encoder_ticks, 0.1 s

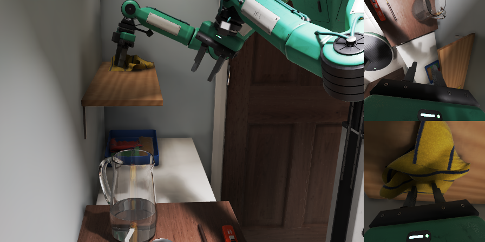R joints 38 17 2 74 20 -99 -24, 721 -389 369, 24 9 -97, -34 94 1, 40. L joints 39 44 -55 133 44 -90 -48, 473 142 432, 37 -21 -91, 81 -41 43, 40. Torso joints 937. Base. Camera 639 1175 618, -10 -95 -30, -99 10 2
2478,2236,2067,2891,2277,919,1772,40,2491,2549,1427,3558,2544,1026,1504,40,937,0,0,2048

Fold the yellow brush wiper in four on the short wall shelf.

2478,2236,2067,2890,2277,921,1771,40,2491,2549,1427,3558,2544,1026,1504,40,937,0,0,2048
